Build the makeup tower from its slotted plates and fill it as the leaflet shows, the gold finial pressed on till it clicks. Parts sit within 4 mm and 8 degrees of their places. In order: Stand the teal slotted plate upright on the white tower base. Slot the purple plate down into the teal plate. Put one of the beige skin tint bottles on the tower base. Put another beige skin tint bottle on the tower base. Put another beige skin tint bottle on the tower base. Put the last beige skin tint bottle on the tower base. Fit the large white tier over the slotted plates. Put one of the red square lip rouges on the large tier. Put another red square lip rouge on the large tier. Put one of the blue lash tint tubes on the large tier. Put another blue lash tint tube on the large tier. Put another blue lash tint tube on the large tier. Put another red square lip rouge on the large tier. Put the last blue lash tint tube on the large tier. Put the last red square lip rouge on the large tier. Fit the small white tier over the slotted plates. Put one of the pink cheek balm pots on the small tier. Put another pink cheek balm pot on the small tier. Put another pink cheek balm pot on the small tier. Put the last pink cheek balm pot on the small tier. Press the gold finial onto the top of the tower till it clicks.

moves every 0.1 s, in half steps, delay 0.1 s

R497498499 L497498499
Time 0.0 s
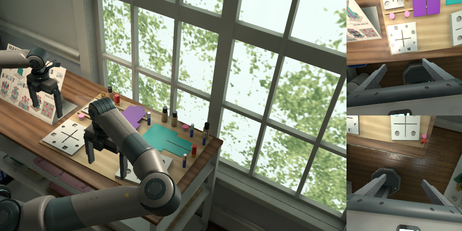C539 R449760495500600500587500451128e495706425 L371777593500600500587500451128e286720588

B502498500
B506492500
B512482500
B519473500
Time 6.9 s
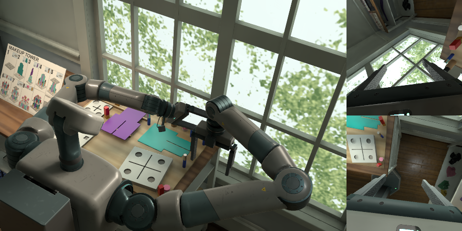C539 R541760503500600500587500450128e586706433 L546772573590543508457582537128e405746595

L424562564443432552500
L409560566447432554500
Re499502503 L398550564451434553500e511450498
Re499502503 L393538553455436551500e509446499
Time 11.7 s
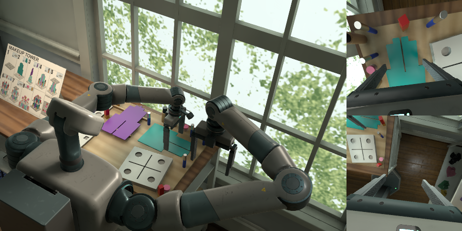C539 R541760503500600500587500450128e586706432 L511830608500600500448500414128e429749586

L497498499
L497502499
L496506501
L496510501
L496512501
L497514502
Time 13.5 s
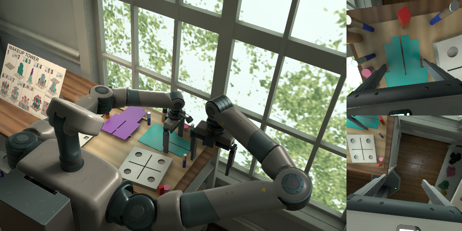C539 R541760503500600500587500450128e586706432 L511836608500600500448500414128e430753585

hold
hold
L497502499501500502472
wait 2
L496502498500500500500
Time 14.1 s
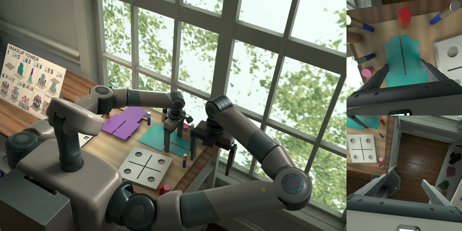C539 R541760503500600500587500450128e586706433 L511836608500600500448500414111e430753585

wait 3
L496492498
L496480498
L497470499
L497464499
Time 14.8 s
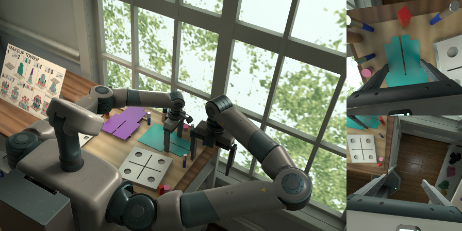C539 R541760503500600500587500450128e586706432 L511836608500600500448500414111e430753585

L497472499
hold
hold
hold
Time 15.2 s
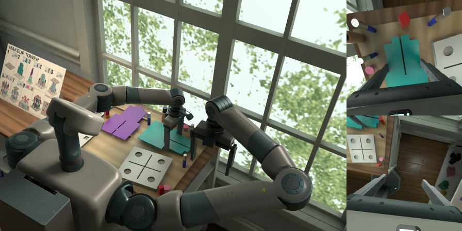C539 R541760503500600500587500450128e586706432 L511831608500600500448500414111e429750585

hold
L498474497
L498450497
L497424499
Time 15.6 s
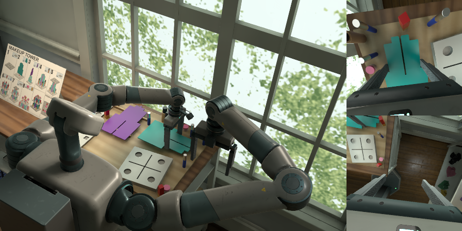C539 R541760503500600500587500450128e586706432 L511830608500600500448500414111e429750586

L497412499500498500500e499450503
L499406498498492494500e487448509
L501404497495486489500e477450513
L502420496492476481500
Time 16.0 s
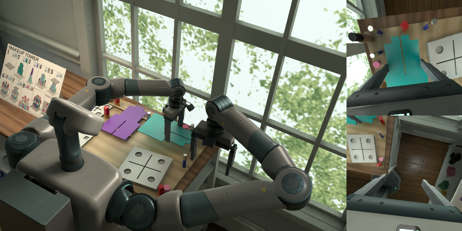C539 R541760503500600500587500450128e586706432 L511817608501600500450501413111e428743587

L505438497488470474500
L505456497488464470500
L503464498486462468500
L502468499489462469500
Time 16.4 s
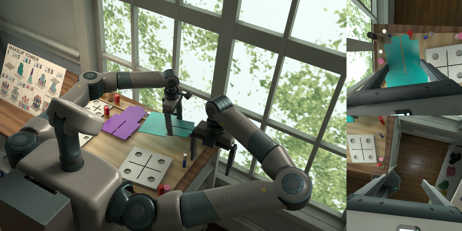C539 R541760503500600500587500450128e586706432 L512807608515599496465501406111e420739591

L498470501491462468500
L495472503494462466500
L492474505496462464500
L488476508499462465500
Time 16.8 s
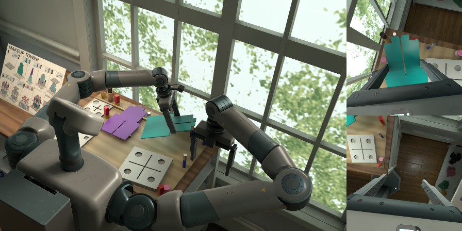C539 R541760503500600500587500450128e586706432 L512803608533594497486501401111e408741595

L486476512501464466500
L483478511501464466500e421516511
L482478512501464466500
L480476513503462465500
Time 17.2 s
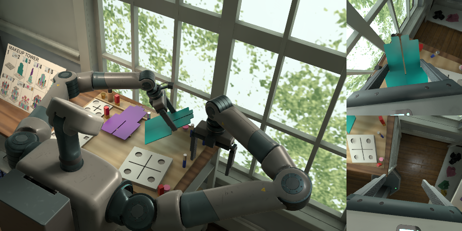C539 R541760503500600500587500450128e586706432 L511800610551586506507503400111e393744597

L480478513503462465500
L480476513503462465500
L480476513503464465500
L480476513504464466500
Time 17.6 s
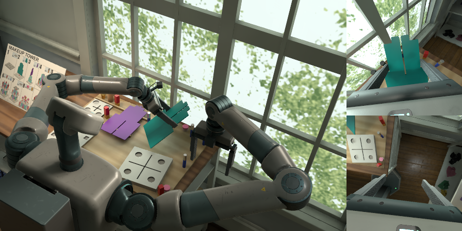C539 R541760503500600500587500450128e586706432 L508797613563575520529501404111e381748598

L478476514504462466500
L477476515507462467500
L477476515511462469500
L475476516516462470500
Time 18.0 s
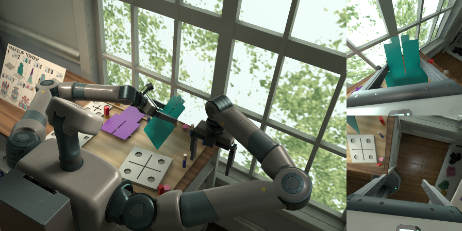C539 R541760503500600500587500450128e586706432 L505793615570562536547497412111e373756597

L475474516520462472500
L473474517524462475500
L473472517526462474500
L470472517527462475500e514566481
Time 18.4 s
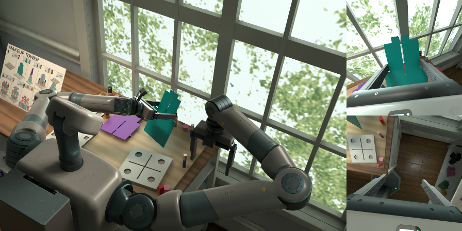C539 R541760503500600500587500450128e586706432 L501790618569547556564498423111e371766594

L470472517526462474500e523562480
L468472516527462475500
L469472515527462475500
L467472515527462475500
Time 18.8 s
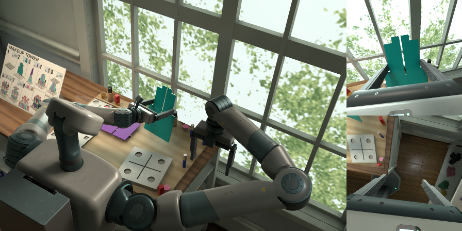C539 R541760503500600500587500450128e586706432 L496786621560528575578498438111e374776591

L467472512524462475500
L467474512522464476500
L470476510522466479500e539542479
L474482507520472482500e533528485
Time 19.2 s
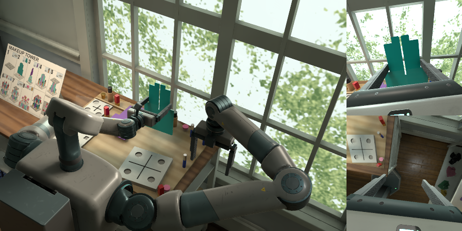C539 R541760503500600500587500450128e586706432 L492782623546511588589494454111e379786587

L479486504516478487500e527520490
hold
L491494501504494495500
hold
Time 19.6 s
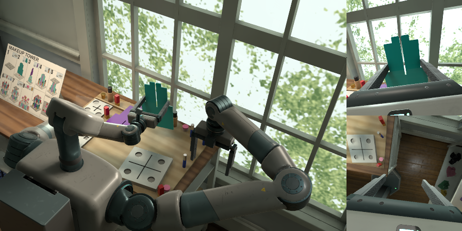C539 R541760503500600500587500450128e586706432 L489780624536501593593491464111e383790585

hold
L497496499
hold
B497499500
B488497500
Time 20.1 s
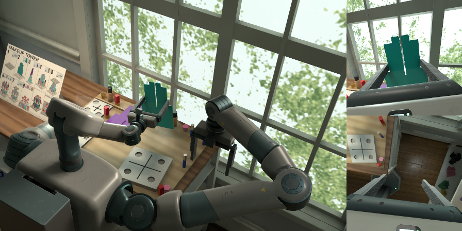C539 R541760503500600500587500450128e586706432 L489780625536500593593490465111e384790585

B475493500
B462489499
B450485499
B442483499
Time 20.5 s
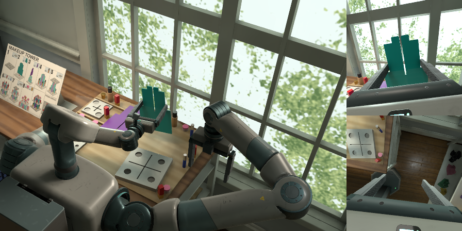C539 R538760492500600500587500450128e584706423 L486780614536500593593490464111e381790576

B438482499
B437482499
B439482499
B444484499
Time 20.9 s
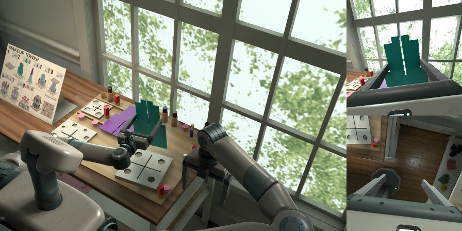C539 R532760465500600500586500450128e578706398 L480780587536500593593490464111e376790551

B452486499
B463489500
B475493500
hold
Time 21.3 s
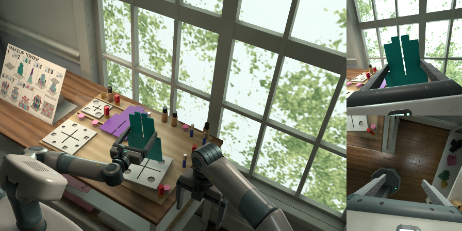C539 R527760446500600500586500450128e573706377 L476779568536500593593490464111e371790531

hold
hold
hold
hold
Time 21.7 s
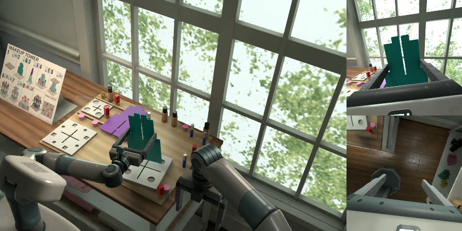C539 R527760446500600500586500450128e572706375 L476781568536501593593490464111e370790528

hold
hold
hold
hold
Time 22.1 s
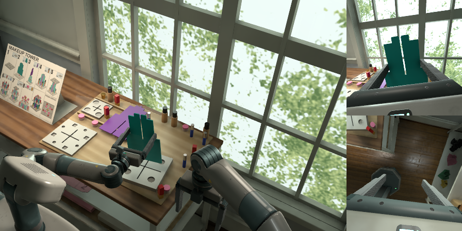C539 R527760445500600500586500450128e572706374 L476780567536500593593490464111e370790528

hold
hold
L498510497
L498522497
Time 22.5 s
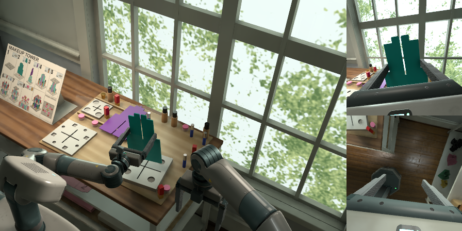C539 R527760445500600500586500450128e572706374 L476780567536500593593490464111e370790528

L499530498
L499526498
L499522498
L497518499
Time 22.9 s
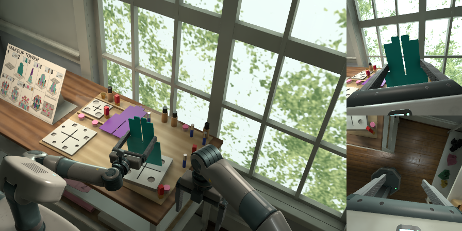C539 R527760445500600500586500450128e572706374 L476785567536500593593490464111e370792527

hold
L497506499
hold
hold
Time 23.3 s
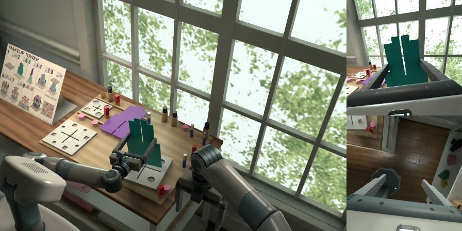C539 R527760445500600500586500450128e572706374 L476787567536500593593490464111e370794526

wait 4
L496498498
L496502493
L496506493
L496508493
L496510498e497500499
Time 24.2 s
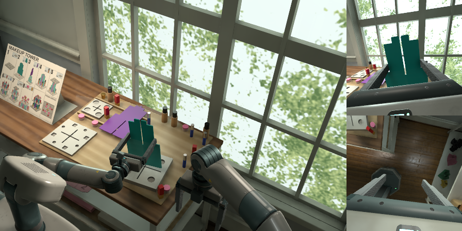C539 R527760445500600500586500450128e572706374 L476787566536500593593490464111e369794526

L496510498
L497510499
L499510498
L497510499
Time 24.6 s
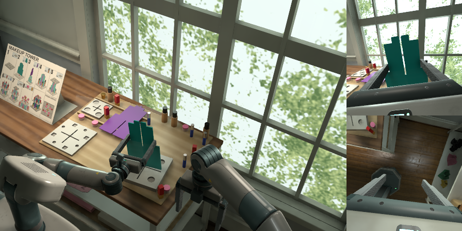C539 R527760445500600500586500450128e572706374 L475789566536500593593490464111e369794525

L497508499
L497508499
L494506499501502502500
hold
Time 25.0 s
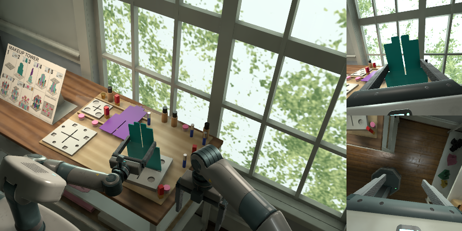C539 R527760445500600500586500450128e572706374 L475791566536500593593490464111e369795525

L498504497503500505500
L504504495504500507500
L508506494504500509500
L509506496504500509500
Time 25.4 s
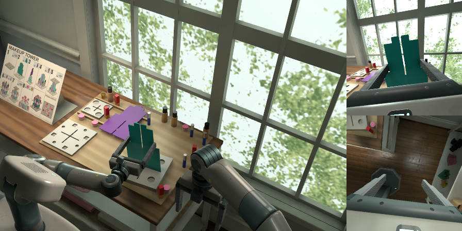C539 R527760445500600500586500450128e572706374 L475792566537500593593492463111e369796525

L509506496503500508500
L508508494503500508500
L508508494503500508500
L507506496
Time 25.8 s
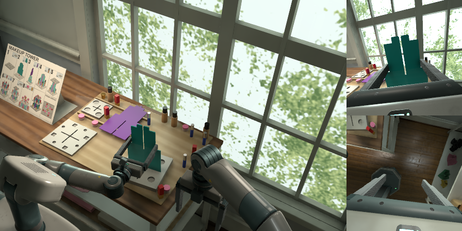C539 R527760445500600500586500450128e572706374 L477794565537500593593497463111e371796525

hold
hold
hold
L496498498502500499517
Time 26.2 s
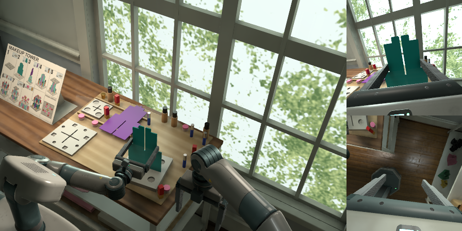C539 R527760445500600500586500450128e572706374 L478795565537500593593500463111e372796524

hold
hold
L497498499500500500500
L497498495
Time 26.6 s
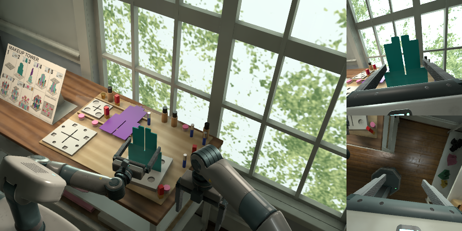C539 R527760445500600500586500450128e572706374 L478795565537500593593500463128e372796524

L489494476498500501500e499498503
L482484459494500502500e498496504
L481452457483502507500e505476516
L485418467472502512500e516452528
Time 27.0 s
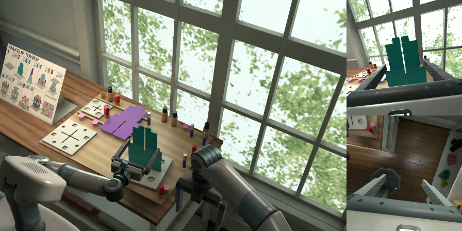C539 R527760445500600500586500450128e572706374 L477794561537502593593500463128e371796524

L491390479462504515500e529426541
L494380487457504519500e541410545
L495378496456506520500e545402542
L491384504454506521500e543398539
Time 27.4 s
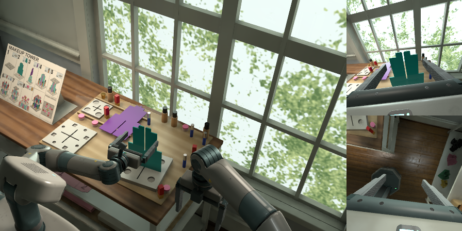C539 R527760445500600500586500450128e572706374 L476778558537523590592500462128e375787530

L484398515454506521500e532400534
L474414529454504521500
L463434546454504521500
L453452562454504521500e474412527
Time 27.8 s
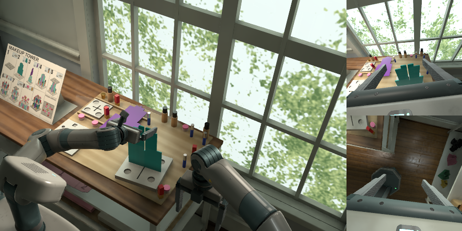C539 R527760445500600500586500450128e572706374 L473762561535548580591501459128e380771535

L443472581454506521500e441394530
L435488593454506521500e433400525
L431504598454504521500e437420517
L432520593453504519500
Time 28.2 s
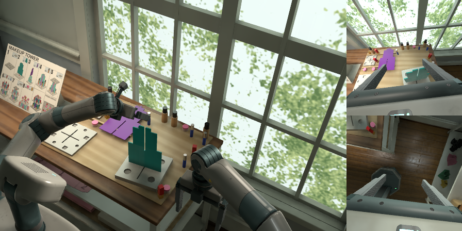C539 R527760445500600500586500450128e572706374 L465758574530571564590501456128e374756540

L439538581454504521500
L449554567454504521500
L458576549455504523500
L468594531458504523500e526494500
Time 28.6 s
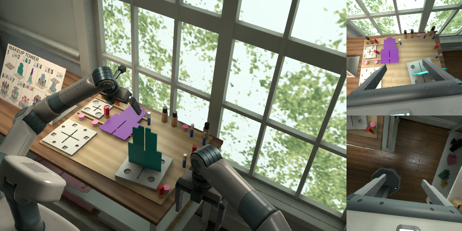C539 R527760445500600500586500450128e572706374 L456764587522588542589500454128e370748541

L476614514458506523500e531498499
L481624500458506523500e541508497
L486626493459504522500e551520493
L491620489464504521500e558524490
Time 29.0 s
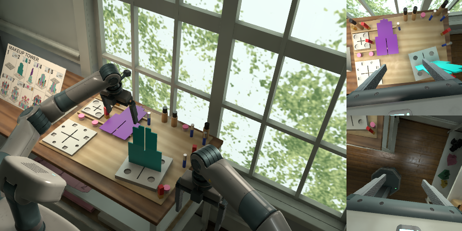C539 R527760445500600500586500450128e572706374 L452782590511598519587500451128e374748541

L494600487471502517500
L493576490477502513500
L496544493
L495522496493500504500
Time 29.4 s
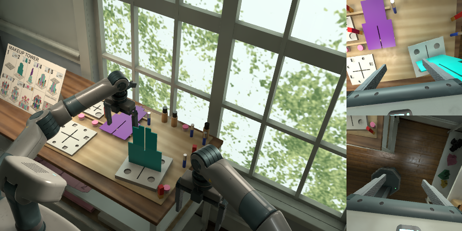C539 R527760445500600500586500450128e572706374 L451798589502600502587500450128e382751540

hold
hold
hold
hold
B503501500
